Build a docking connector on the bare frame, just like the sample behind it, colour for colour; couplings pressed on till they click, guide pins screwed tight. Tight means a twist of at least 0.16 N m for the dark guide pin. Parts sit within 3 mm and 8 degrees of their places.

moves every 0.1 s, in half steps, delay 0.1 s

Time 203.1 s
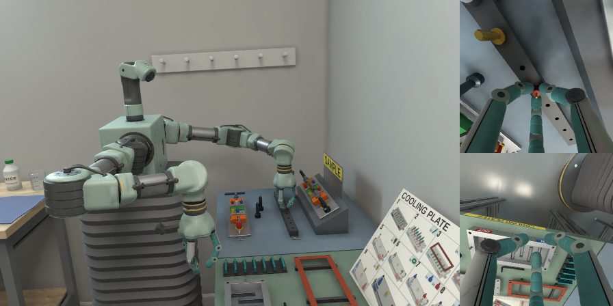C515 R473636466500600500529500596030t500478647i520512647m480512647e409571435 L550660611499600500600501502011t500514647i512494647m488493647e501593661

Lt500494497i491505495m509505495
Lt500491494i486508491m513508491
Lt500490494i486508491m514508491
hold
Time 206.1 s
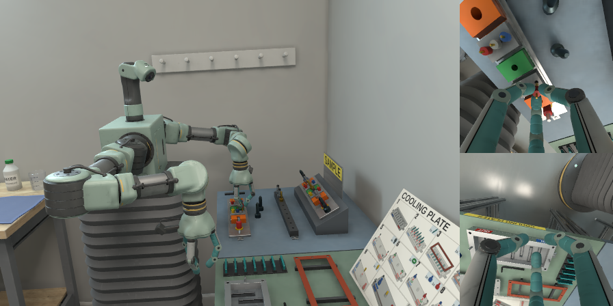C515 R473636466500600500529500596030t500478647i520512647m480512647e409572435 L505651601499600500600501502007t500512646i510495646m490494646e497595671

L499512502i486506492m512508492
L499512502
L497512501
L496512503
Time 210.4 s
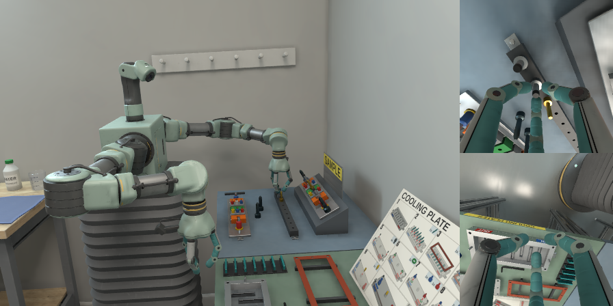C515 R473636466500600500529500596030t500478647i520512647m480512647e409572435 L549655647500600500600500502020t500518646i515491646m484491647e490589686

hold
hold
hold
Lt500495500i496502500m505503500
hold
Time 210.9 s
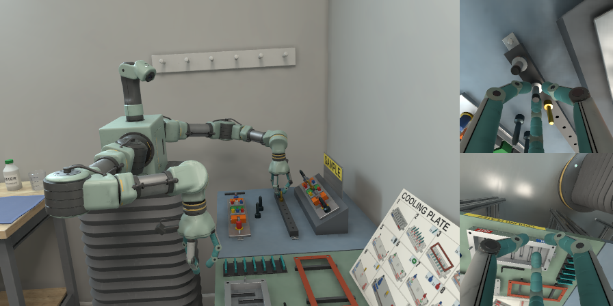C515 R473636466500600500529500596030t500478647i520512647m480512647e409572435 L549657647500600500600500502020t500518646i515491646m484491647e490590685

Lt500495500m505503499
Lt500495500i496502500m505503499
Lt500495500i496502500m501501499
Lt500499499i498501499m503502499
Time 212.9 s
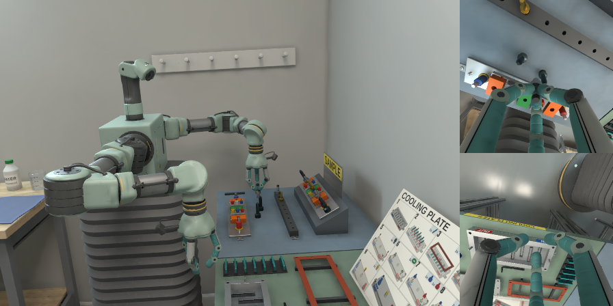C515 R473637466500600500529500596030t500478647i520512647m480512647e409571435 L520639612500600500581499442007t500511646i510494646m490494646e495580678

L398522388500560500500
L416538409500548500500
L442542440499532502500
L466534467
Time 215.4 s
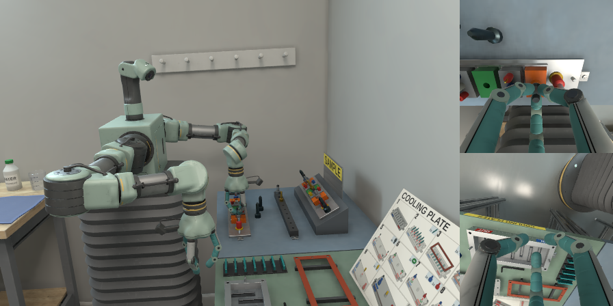C515 R473636466500600500529500596030t500478647i520512647m480512647e409571435 L500653589500600500551500414006t500511646i510494646m490494646e502589660

Lt500495498i493503497m507504497
Lt500499500i499500500m501500500
Lt500501500i501499500m499499500
Lt500503500i502499500m498499500
Lt500504499i503498499m497498499
Li503498500m497498500
Lt500503500i502499500m497498500
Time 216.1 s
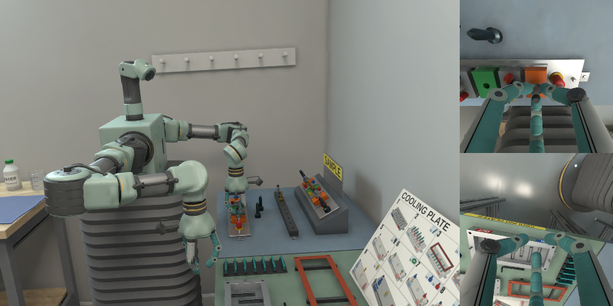C515 R473636466500600500529500596030t500478647i520512647m480512647e409571435 L500654589500600500551500414014t500515646i513492646m487493646e502590660

Li502499501
L496492503t500502501m498499500
L496482503
L497468501
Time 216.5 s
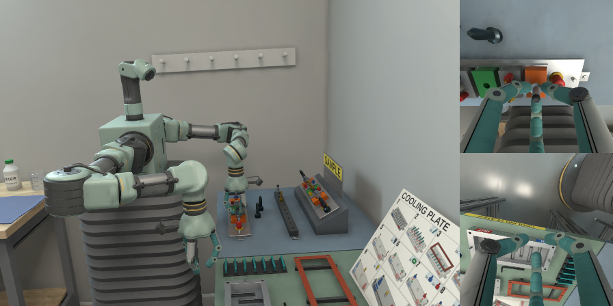C515 R473636466500600500529500596030t500478647i520512647m480512647e409571435 L500653589500600500551500414019t500517646i515491646m485491646e502589660

L499456502t500501500
L505446507500498500500
L515440518500494500500
L537440539500486500500
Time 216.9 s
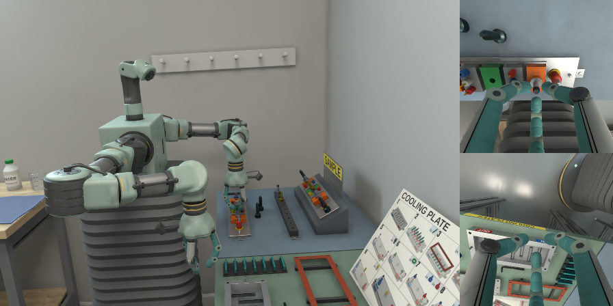C515 R473636466500600500529500596030t500478647i520512647m480512647e409571435 L501647590500600500552500414020t500518646i515491646m484491646e503586660

L563446563500478500500
L585458585500472500500
L601468598500468500500
L609480605500466500500
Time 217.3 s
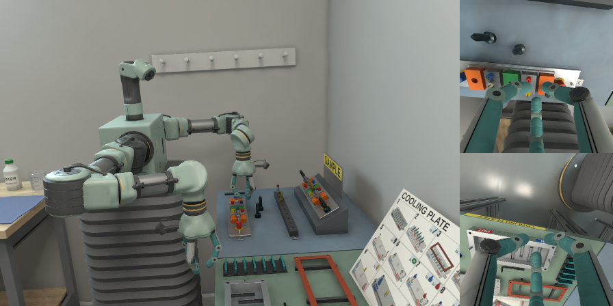C515 R473636466500600500529500596030t500478647i520512647m480512647e409571435 L510639599500600500561500421020t500519646i515491646m484491646e501579667

L614488608501466498500e474490559
L614498608501466498500e479498546
L613506609501466498500e483504534
L612514607501464498500e488510521
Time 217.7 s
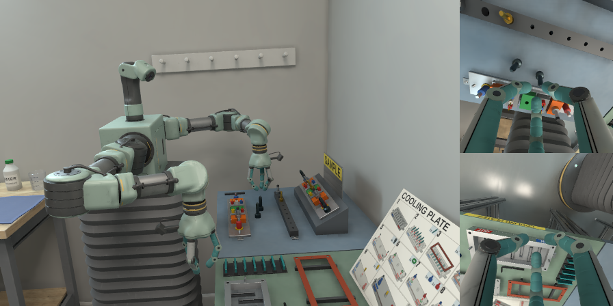C515 R473637466500600500529500596030t500478647i520512647m480512647e409571435 L528638615500600500574500433020t500519646i515491646m484491646e496577677

L609524605501464498500
L595536592501470498500
L575548574501476498500
L547558552
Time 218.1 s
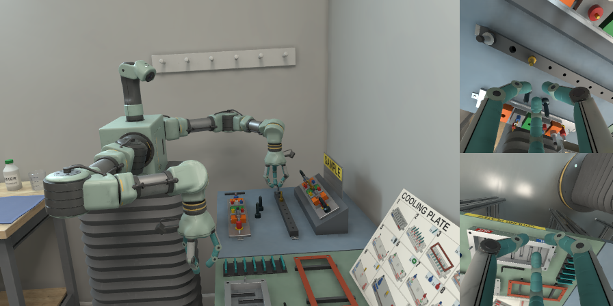C515 R473636466500600500529500596030t500478647i520512647m480512647e409572435 L545642630500600500585500447020t500519646i515491646m484491646e495579680

L525564528501492498500
L508564514
L502560505
L497548501
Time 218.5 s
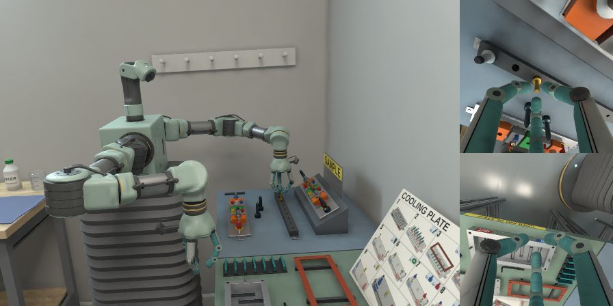C515 R473636466500600500529500596030t500478647i520512647m480512647e409572435 L549652635500600500588500452020t500519646i515491646m484491646e495584679

L497530501
hold
hold
hold
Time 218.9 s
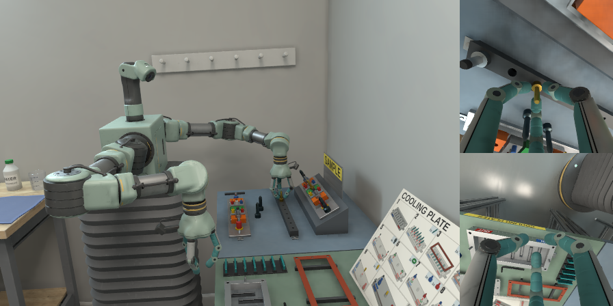C515 R473636466500600500529500596030t500478647i520512647m480512647e409572435 L549657635500600500588500452020t500519646i515491646m484491646e495588679

hold
L499498502t500495500i496502500m504502500
L500498500
Lt500495500i496503500m504502500
L498494499t500495500i496503500m504503500
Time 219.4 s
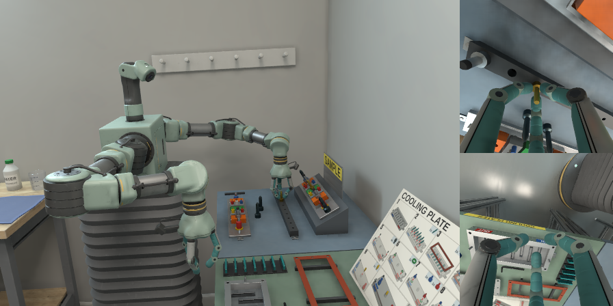C515 R473636466500600500529500596030t500478647i520512647m480512647e409572435 L549657635500600500588500452013t500514646i512493647m487492647e495588678

L497474501t500495500i496503500m504503500
L496450500t500495500i495502500m504503500
L484428496500506500500t500499499i498501499m502501499
L466420488500512500500t500496498i493504496m507504496
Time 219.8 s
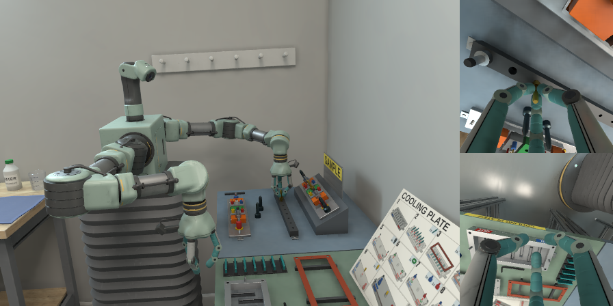C515 R473636466500600500529500596030t500478647i520512647m480512647e409572435 L549653634500600500588500452006t500510647i510494648m489494648e495587679

L434424474499522502500t500492495i488507492m512506492
L402432461499532502500t500489494i486508491m514508491
L379448450500538500500
L364460444500540500500t500491495
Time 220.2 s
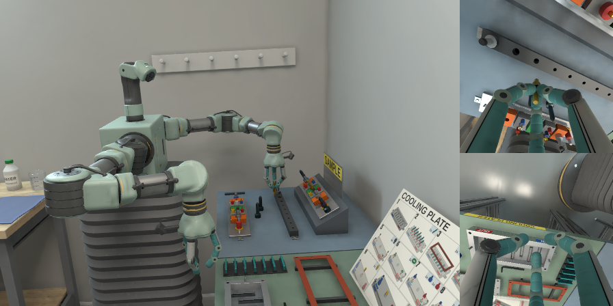C515 R473636466500600500529500596030t500478647i520512647m480512647e409572435 L540642630500600500581500442004t500509646i509496646m491495646e493579682

L357478440500542500500
L355490439499542502500m514507492
L357504440499542502500
L365518442499538502500
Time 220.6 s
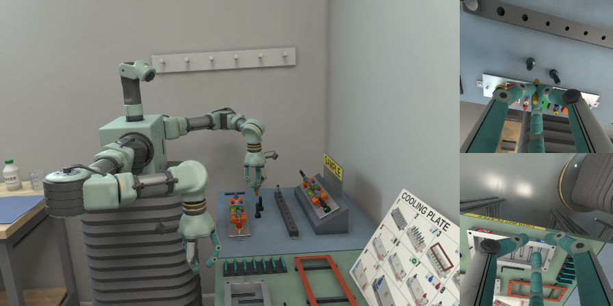C515 R473636466500600500529500596030t500478647i520512647m480512647e409572435 L519639621501600500566500425003t500509646i509496646m491495646e491577685

L387532452499532502500
L414542465499522502500
L447538480
L473526492499506502500
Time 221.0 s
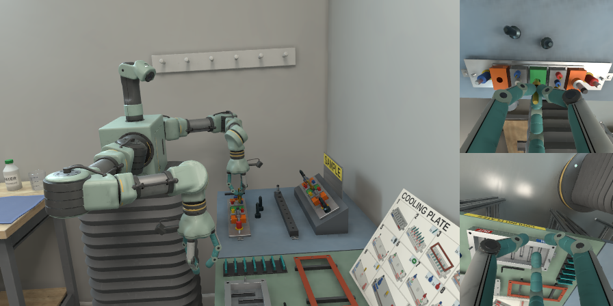C515 R473636466500600500529500596030t500478647i520512647m480512647e409572435 L502644613500600500553500415003t500509646i509496646m491495646e493580683

hold
hold
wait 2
L499500502501500498500
L499502502
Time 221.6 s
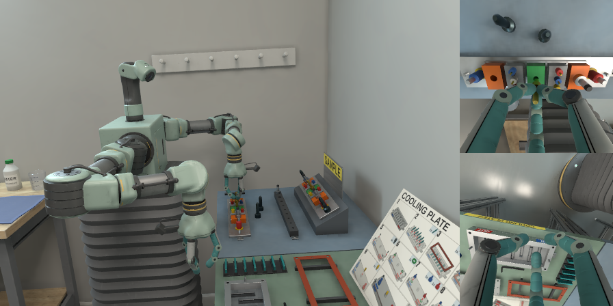C515 R473636466500600500529500596030t500478647i520512647m480512647e409572435 L500646612500600500552500414003t500509646i509496646m491495646e493583682

L498506503504500497500
L496508503i486506492
L496512503
L497512501
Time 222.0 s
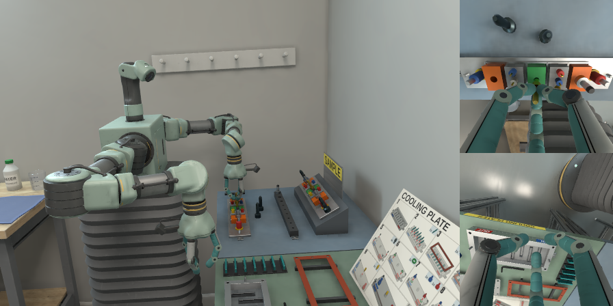C515 R473636466500600500529500596030t500478647i520512647m480512647e409572435 L500648612501600502552501414003t500509646i509495646m491495646e494583681

L497514501
L499514502
L499514502
L499514502
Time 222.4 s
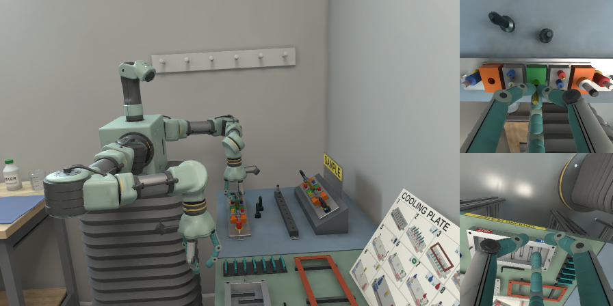C515 R473636466500600500529500596030t500478647i520512647m480512647e409572435 L500650612501600502552501414003t500509646i509495646m491495646e494584681

L497512501
L496512503
L496510503
hold
